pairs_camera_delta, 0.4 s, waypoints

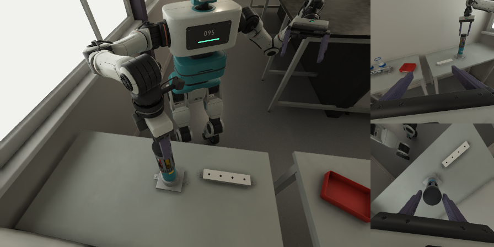R -74 69 517, 3 63 78, 52 66 -55, 68. L 481 -281 687, -33 92 -19, -93 -28 25, 128. Base. Camera 1487, -4 -63 -78

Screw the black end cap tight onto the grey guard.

R: position x=+0 y=+1 z=+1 rotation rx=-1.9 ry=-31.6 rz=-39.1 | L: position x=+0 y=+0 z=+0 | base forward=+0 left=+0 turn_left=+0.0
